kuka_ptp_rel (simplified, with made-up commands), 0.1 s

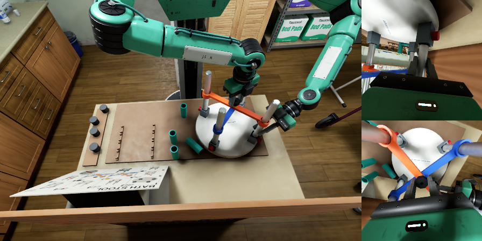R joints 88 3 -105 91 88 -73 67, 501 112 226, 0 2 -100, -37 93 2, 31. L joints 52 56 -85 91 142 -29 -91, 585 205 129, 26 -83 -50, 95 30 0, 23. Torso joints 773. Base. Camera 916 -107 766, -54 0 -84, 8 100 -5

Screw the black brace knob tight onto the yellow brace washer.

R: PTP_REL {A1 -0.07, A2 -0.08, A3 0.02, A4 0.15, A5 -0.53, A6 -0.20, A7 11.38}
R: GRIP(30.0)
L: GRIP(20.3)
